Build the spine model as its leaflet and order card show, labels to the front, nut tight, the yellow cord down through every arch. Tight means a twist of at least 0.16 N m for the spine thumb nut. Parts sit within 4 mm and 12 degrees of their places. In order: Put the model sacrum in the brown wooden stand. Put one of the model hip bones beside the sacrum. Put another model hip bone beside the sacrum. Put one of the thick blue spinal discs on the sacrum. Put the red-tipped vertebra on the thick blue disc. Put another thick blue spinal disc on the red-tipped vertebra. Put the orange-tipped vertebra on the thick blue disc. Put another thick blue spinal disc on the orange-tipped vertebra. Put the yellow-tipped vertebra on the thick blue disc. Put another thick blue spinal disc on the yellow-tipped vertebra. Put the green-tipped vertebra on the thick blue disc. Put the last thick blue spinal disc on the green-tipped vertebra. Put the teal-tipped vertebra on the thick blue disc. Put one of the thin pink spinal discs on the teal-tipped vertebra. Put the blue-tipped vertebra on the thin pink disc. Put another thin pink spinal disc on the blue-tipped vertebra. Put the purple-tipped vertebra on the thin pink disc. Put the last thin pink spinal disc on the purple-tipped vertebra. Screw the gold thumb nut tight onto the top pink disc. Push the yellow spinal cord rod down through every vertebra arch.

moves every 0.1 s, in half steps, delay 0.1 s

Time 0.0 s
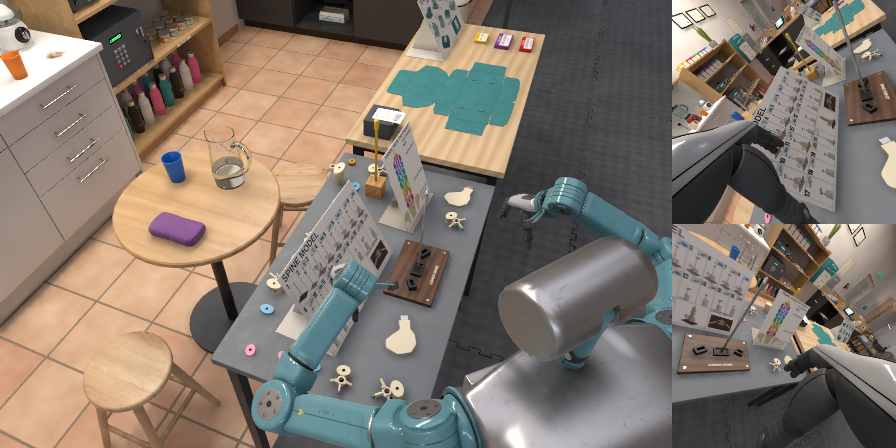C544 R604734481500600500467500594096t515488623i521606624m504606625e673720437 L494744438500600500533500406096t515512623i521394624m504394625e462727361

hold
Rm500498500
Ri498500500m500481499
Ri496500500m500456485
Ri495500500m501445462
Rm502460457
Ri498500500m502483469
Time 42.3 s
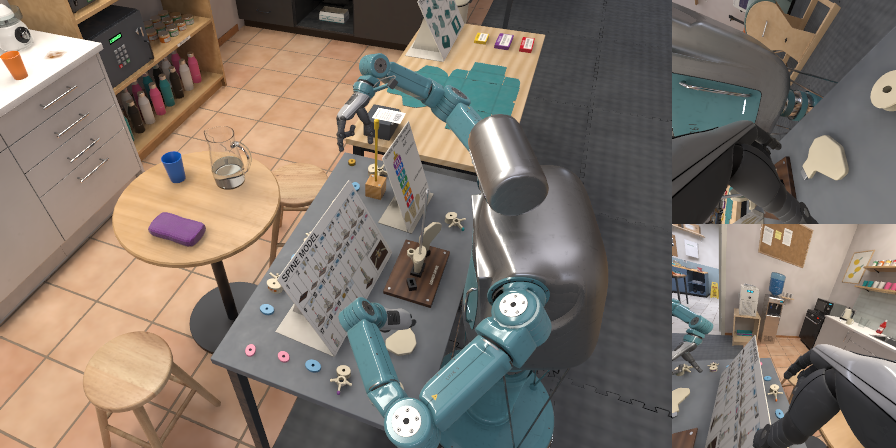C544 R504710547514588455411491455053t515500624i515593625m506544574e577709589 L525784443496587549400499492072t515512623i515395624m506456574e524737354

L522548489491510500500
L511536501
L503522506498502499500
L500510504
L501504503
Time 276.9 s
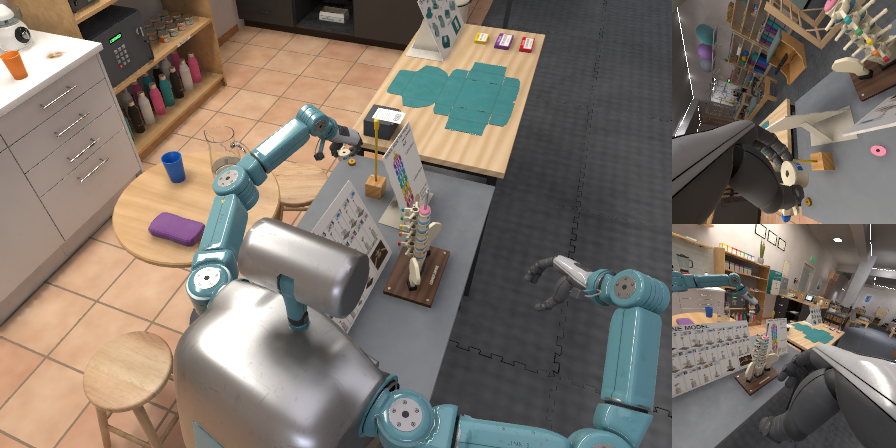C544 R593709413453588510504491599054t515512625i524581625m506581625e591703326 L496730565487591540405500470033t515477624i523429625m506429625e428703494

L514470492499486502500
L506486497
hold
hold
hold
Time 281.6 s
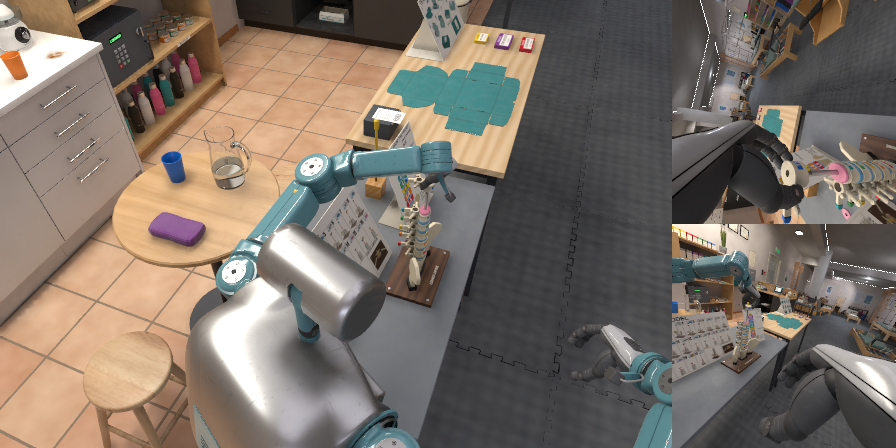C544 R601709374458588522530491595054t515512625i524581625m506581625e577703291 L550713507467588533429500429033t515477624i523429626m506429625e480689485

L499498502
hold
Lt500492499i499505499
Lt500494499i499504499m500504498
Lt500493499m500504499
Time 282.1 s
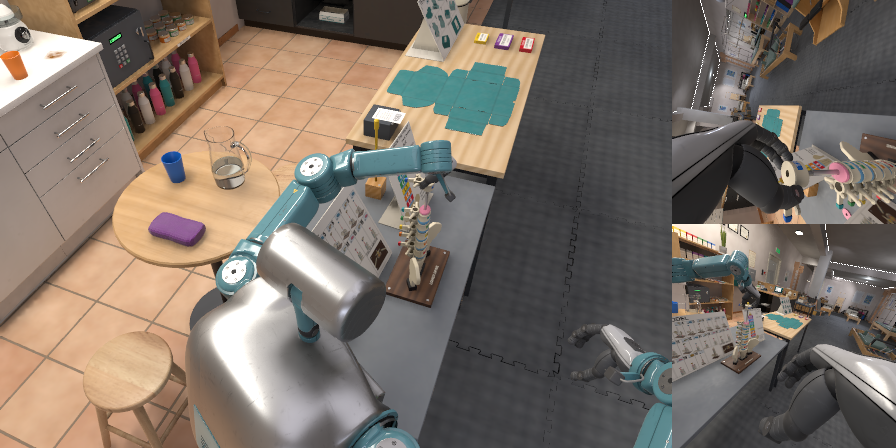C544 R601709374458588522530491595054t515512625i524581625m506581625e577703291 L550713507467588533429500429033t515478624i524430625m506430625e479689485

Li500503500
hold
hold
hold
L500502500
L500502500498502499500
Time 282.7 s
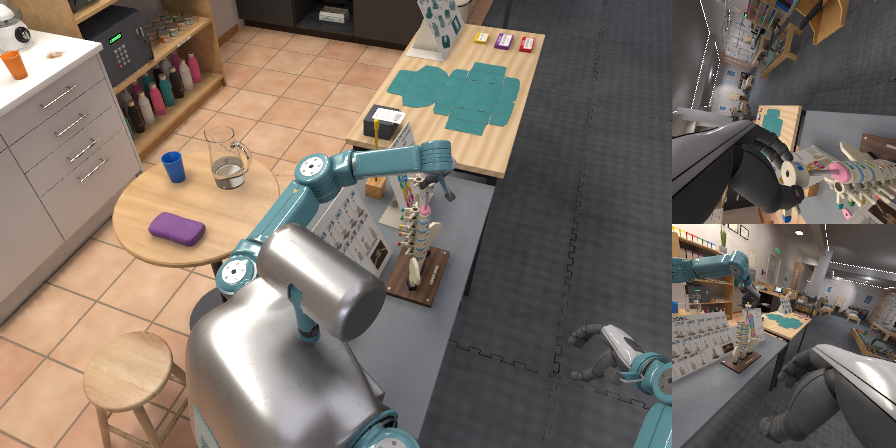C544 R601709374458588522530491595054t515512625i524581625m506581625e577703291 L550713507467588533429500429034t515478624i524430625m506429625e479689485

L499504502
L499508502499500497500
L500510500
L500510500
L500510500
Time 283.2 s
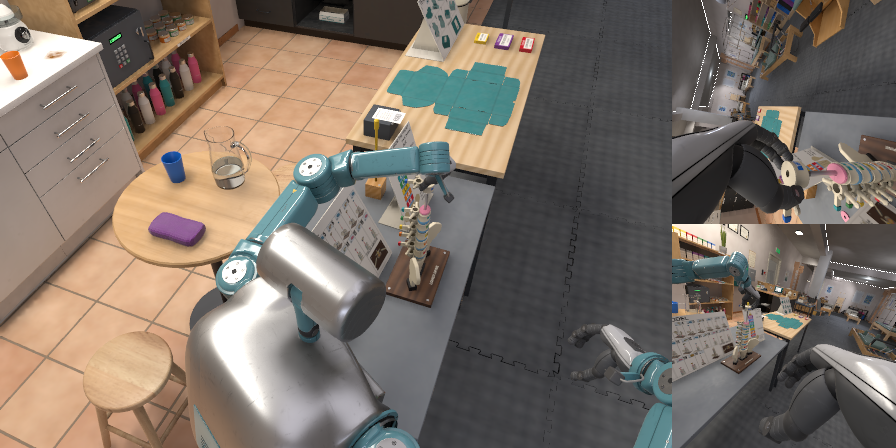C544 R601709374458588522530491595054t515512625i524581625m506581625e577703291 L550715507468589533429500430034t515478624i524430625m506429625e479690486

L500510500
L500510500
L500510500
L500508500
hold
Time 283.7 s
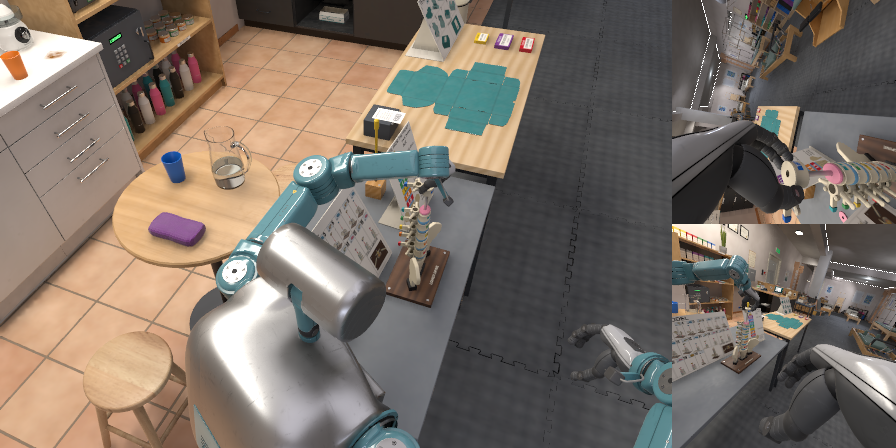C544 R601709374458588522530491595054t515512625i524581625m506581625e577703291 L550717507468589533429501430034t515478624i524430625m506429625e478692486

L500502500
hold
hold
L500512500
L500528500t501492499i499504499
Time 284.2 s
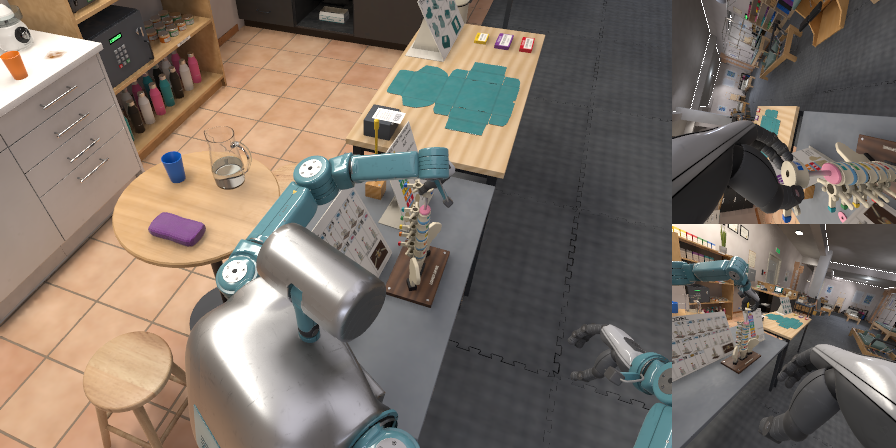C544 R601709374458588522530491595054t515512625i524581625m506581625e577703291 L550718507468589533429501430034t515478624i524430625m506429625e478692486

L500550500499500502500
L500562500
L498556499
L497540501t501494499i499503499m500503499
L500522500500502500500t500498500i500501500m500501500
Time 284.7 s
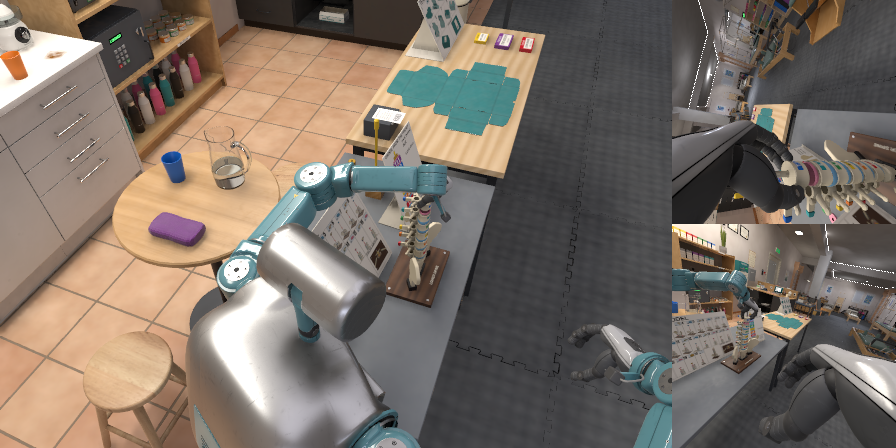C544 R601709374458588522530491595054t515512625i524581625m506581625e577703291 L550731507468589533429500430033t515478624i524430625m506429625e477698488

L500512500t500501500i500499500m500499500e499500502
Lt500501500i500499500e500494500
Lt500502500i500498500m500498500
L500500500t500502500i500497500m500497500
Lt500505500i500495500m500494500
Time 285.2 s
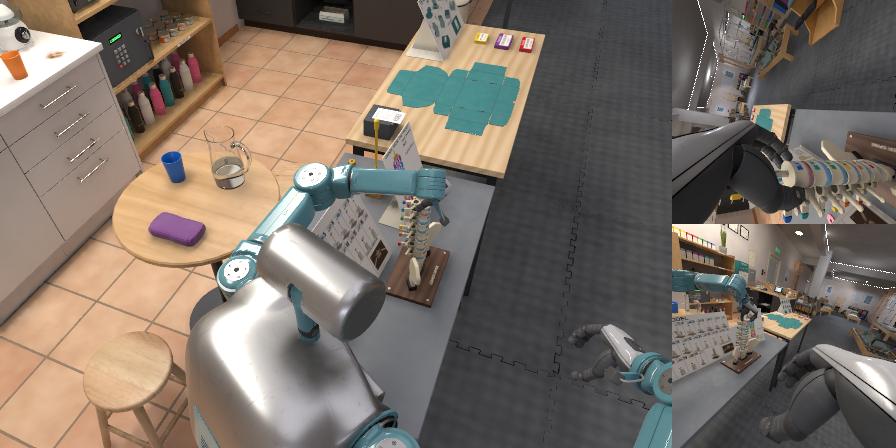C544 R601709374458588522530491595054t515512625i524581625m506581625e577703291 L550733507468589533428500430038t515480625i524428625m506427625e477699489

Li500495500
hold
L501496498
L505486496
L509474491
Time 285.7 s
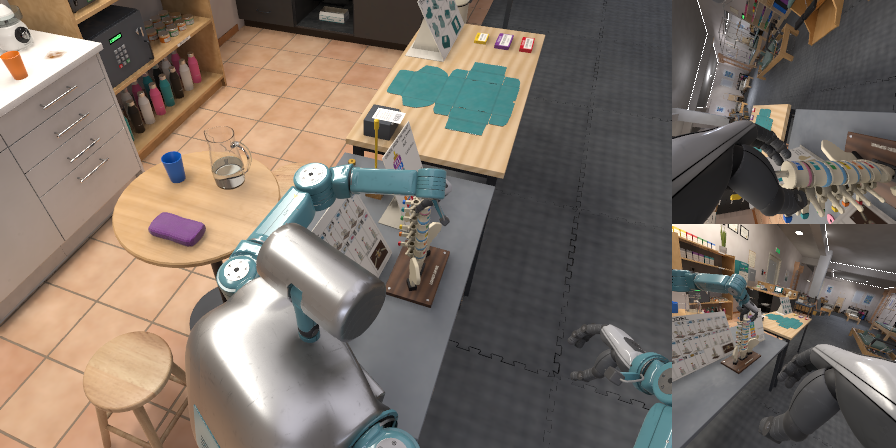C544 R601709374458588522530491595054t515512625i524581625m506581625e577703291 L550732507468589533428500430047t515484624i524422625m506422625e477699488

L512464486
L508458491
L489458512497500496500
L465464538494498494500
L442466564492498493500
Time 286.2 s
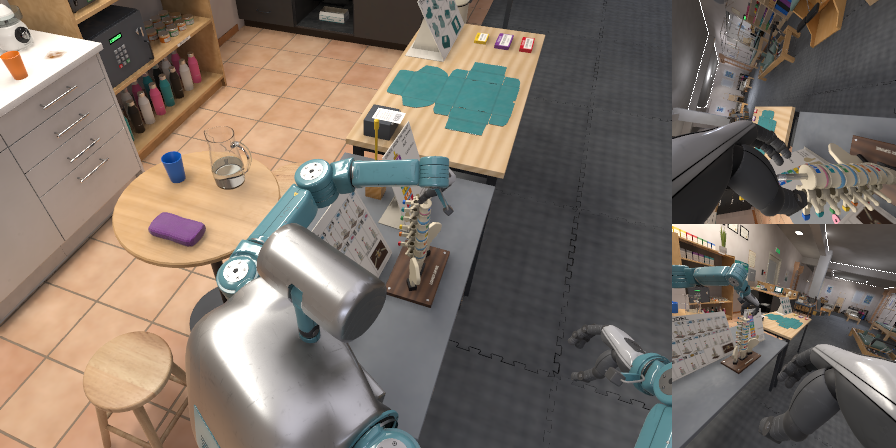C544 R601709374458588522530491595054t515512625i524581625m506581625e577703291 L550723507469590532428500430048t515484624i524422625m506422625e478695487

L428468579491500492500e422492537
L420470586491500491500e412494535
L417472587491498491500
L417474587491498491500
L425480582489498491500
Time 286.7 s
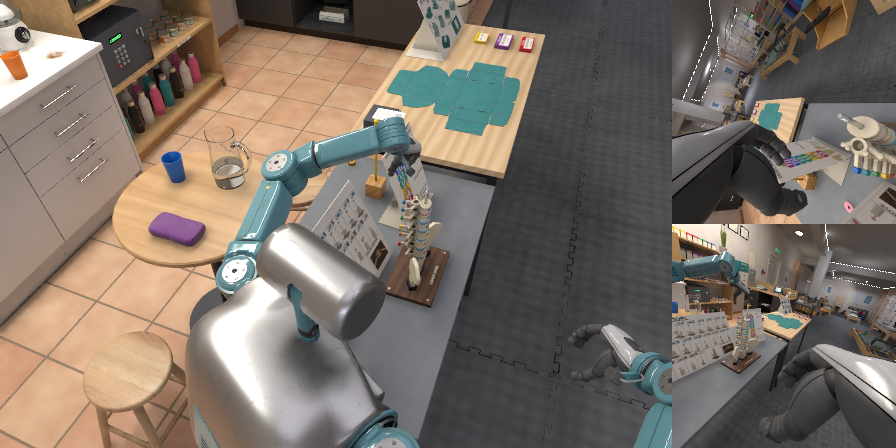C544 R601709374458588522530491595054t515512625i524581625m506581625e577703291 L531715528476594524429500430048t515484624i524422625m506422625e458694496

L436486570491498492500
L450492552492500493500
L464496535497500494500
L478500520497500496500
L491500509
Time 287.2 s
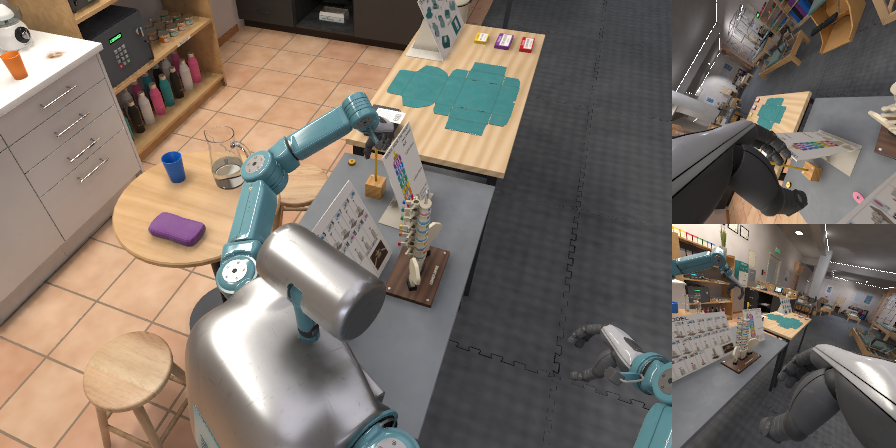C544 R601709374458588522530491595054t515512625i524581625m506581625e577703291 L517713542482597517429500429048t515484624i524422625m506422625e445696498

hold
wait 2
Li500499500
Lt500504501i499494502m499507497
Lt500513501i496485502m499522485
Lt500521500i495478500m499531466
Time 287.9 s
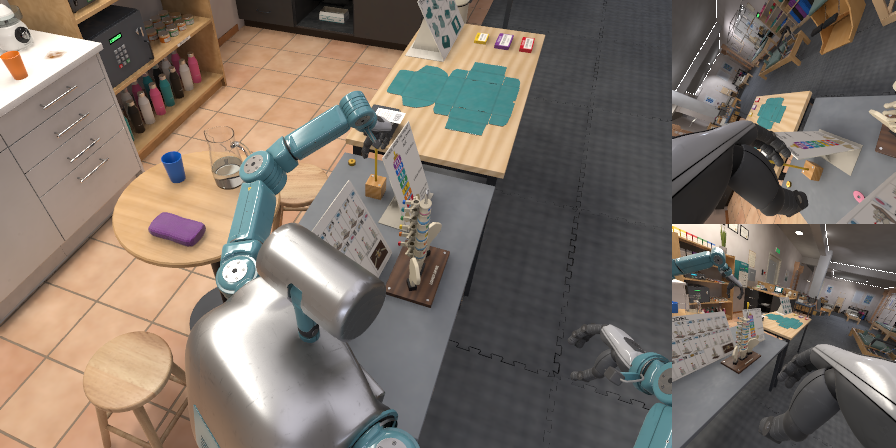C544 R601709374458588522530491595054t515512625i524581625m506581625e577703291 L516713543483597517429500429050t515487625i523418627m506426623e444696499

Lt500522498i494480497m500525460
Lt500515497i495488496m501512470
Li496495498
Lt500503499m501501493
Lm500500495
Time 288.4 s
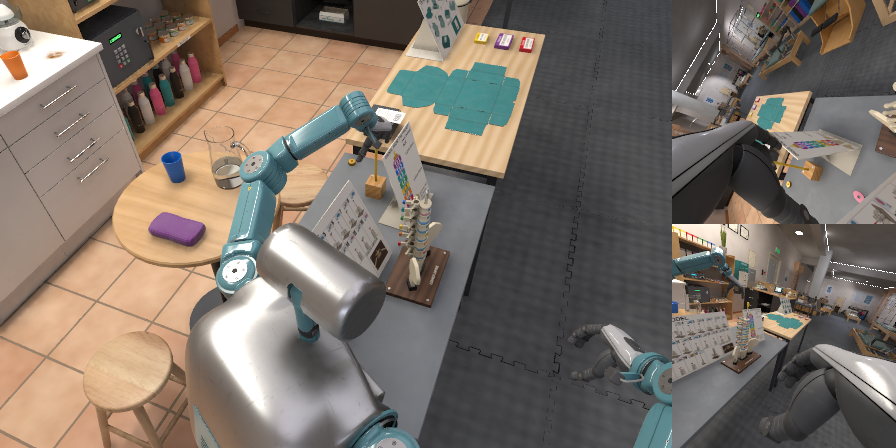C544 R601709374458588522530491595054t515512625i524581625m506581625e577703291 L516713543483597517429500429071t515511623i515394624m506457578e444696499

L499502502t500492501i500509502
L492510507498500499500t500486502i500515502
L482522513t500486500i500516497
L464542523496500495500t500488494i500512492
L448562535495500493500t500488487i500511484e438528504
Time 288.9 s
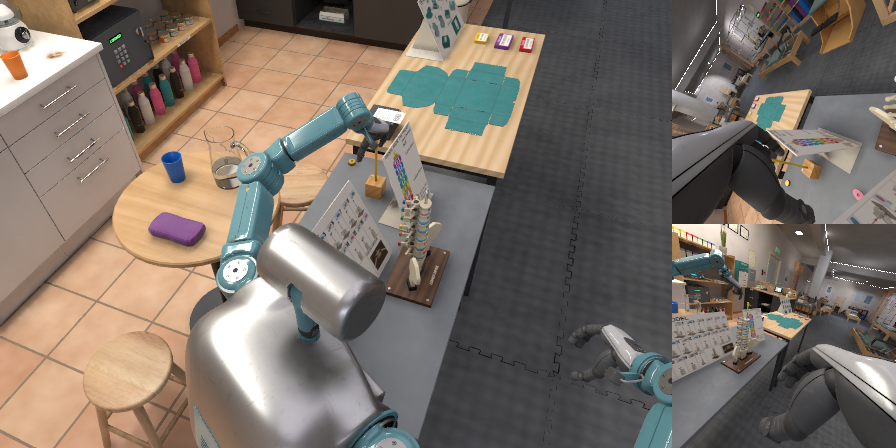C544 R601709374458588522530491595054t515512625i524581625m506581625e577703291 L514716545483597516429500429049t515498624i515412623m506457574e443697499

L435582542494502490500t501489484i501510486
L430594543492504489500t500495490i500503492
L431602542492506486500t500495493i500503497
L435606539494510485500t499498499i500501500
L439610535494512485500t500499498i500501499
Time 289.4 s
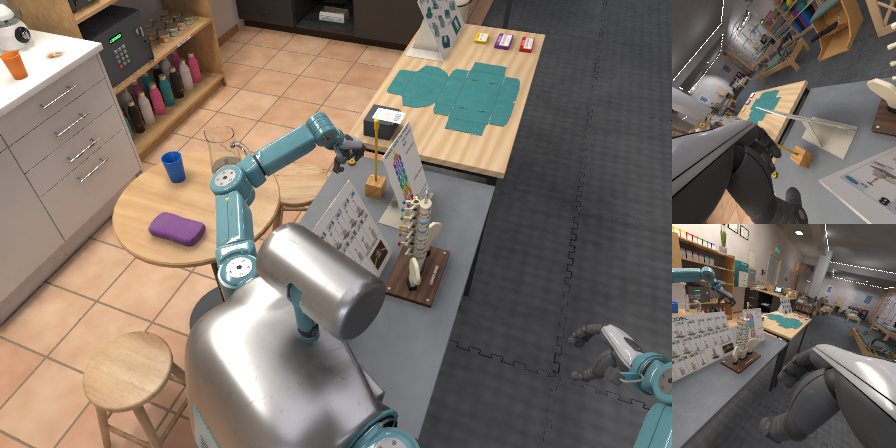C544 R601709374458588522530491595054t515512625i524581625m506581625e576703291 L497740555494599510427502432029t516484607i516423608m506457574e423707498

L444612531494514485500t500499499i500502499
L450618525495518484500i500501500
L454622520496520482500
L462624518496520482500
L471622516496518482500
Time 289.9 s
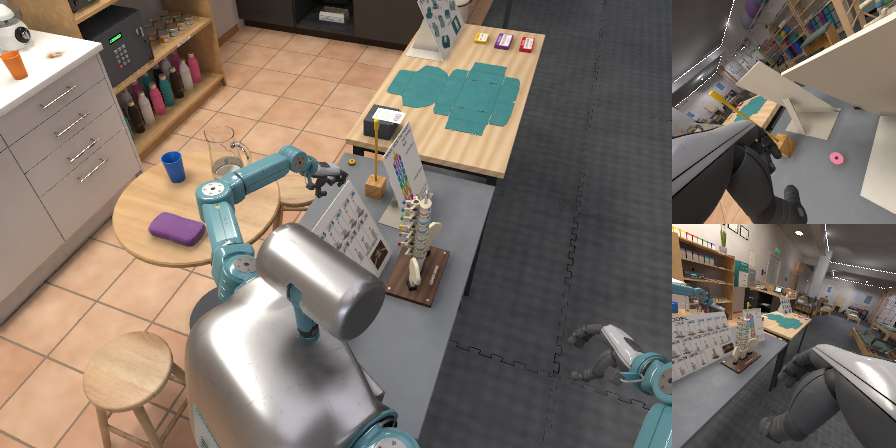C544 R601709374458588522530491595054t515512625i524581625m506581625e576703291 L484771562509599505418511444027t516483606i516424608m506457574e411715495

L488612514493512484500e538550505
L508594511491506488500e555552508
L535564503489496496500
L558538496486486501500
L582510493483474506500
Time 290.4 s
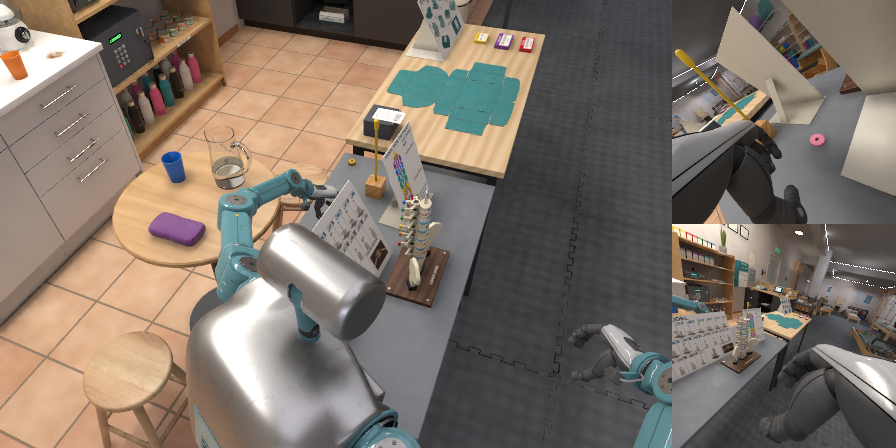C544 R601709374458588522530491595054t515512625i524581625m506581625e577703291 L486795564519598496417514446027t516483606i516424608m506457574e422727496

L593496490481468510500
L584498490484472507500
L562510491488478505500
L536516493494486503500
L518516496
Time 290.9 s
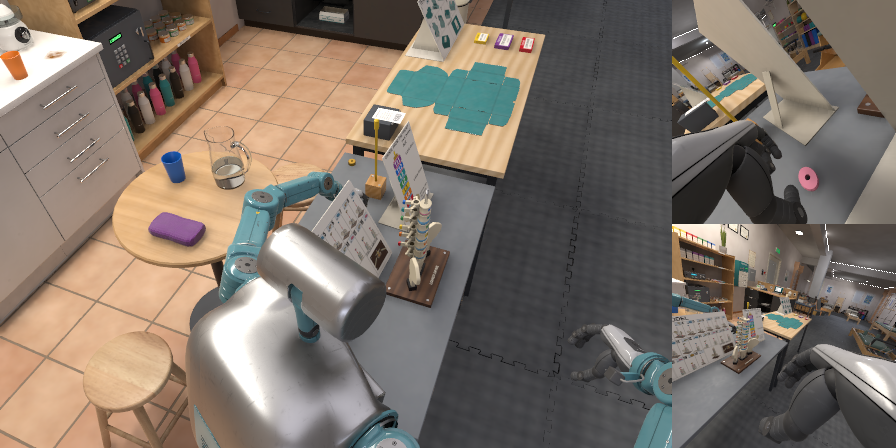C544 R601709374458588522530491595054t515512625i524581625m506581625e577703291 L505797561516598486431501428027t516483606i516424608m506457574e438727498

L505510498500498500500
L503506499
L500502500
hold
hold
L501516498500496500500
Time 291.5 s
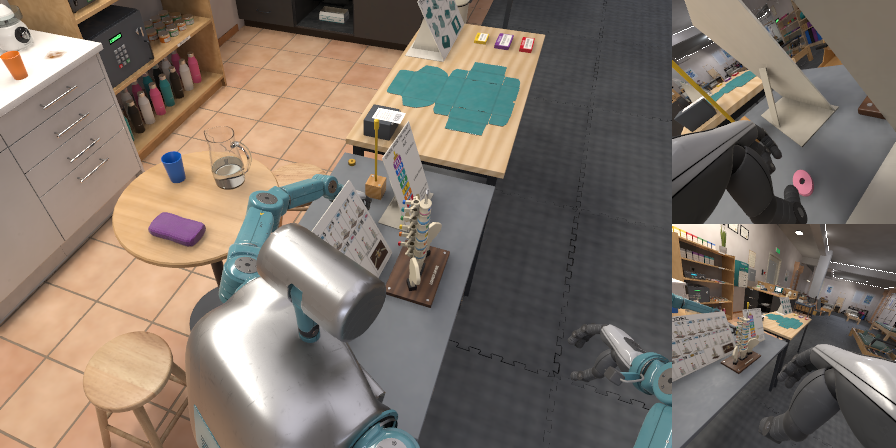C544 R601709374458588522530491595054t515512625i524581625m506581625e577703291 L507799561515598486432500426027t516483606i516424608m506457574e441728498

L503532495499490502500
L505544491499490502500
L507544492t501497500i501503500
L505532496t501492500i501509500
L504518497t502489500i502512500
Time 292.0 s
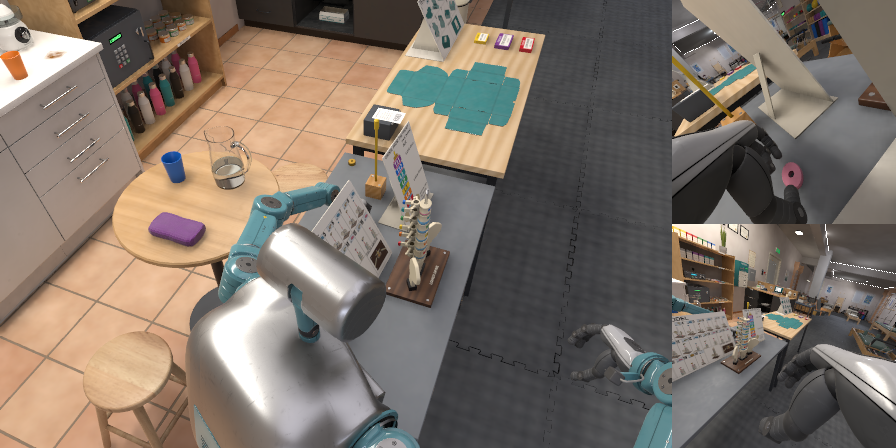C544 R601709374458588522530491595054t515512625i524581625m506581625e577703291 L508807559515598486437499423026t516482606i516425608m506457574e443731497

L503508499t501491500i501507500
L501506498t500500499i500501499
L501506498500500500500i500503497m500500498
Lt500497498i501506497m500500497
L498504499m500500497
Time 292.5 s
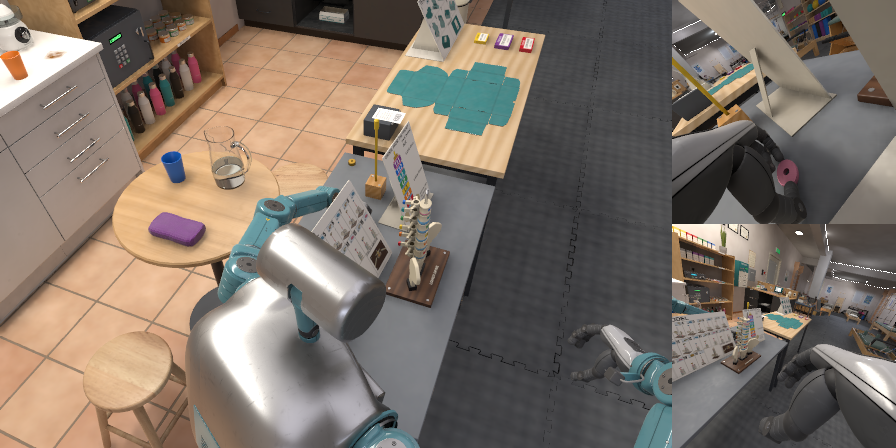C544 R601709374458588522530491595054t515512625i524581625m506581625e577703291 L508809559516598487437500423021t517479607i517431607m506457574e444733496

Lm500500497
Lm500500497
L501502498t499497498m500500497
L501490498m500500497
L498474499
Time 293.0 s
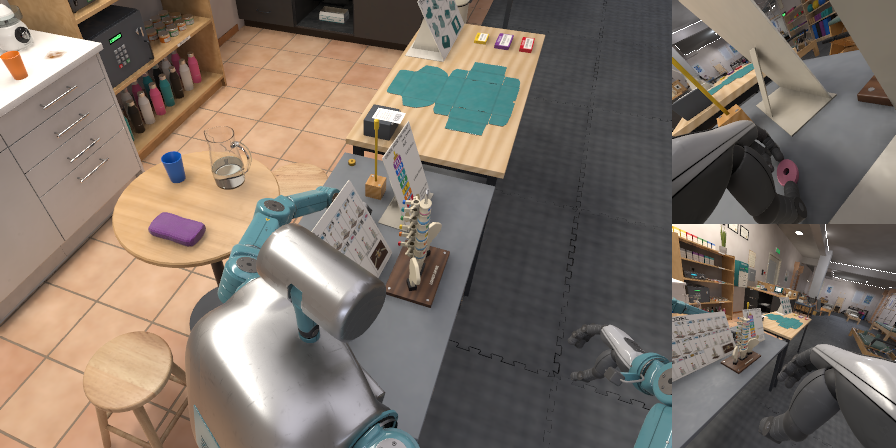C544 R601709374458588522530491595054t515512625i524581625m506581625e577703291 L508809559516598487437500423020t517478607i518431607m506456569e444733496

L494458503t499497498m500500497e480464512
L485450506
L461454517500502500500m500500497
L434464527499504497500
L422468532500504496500
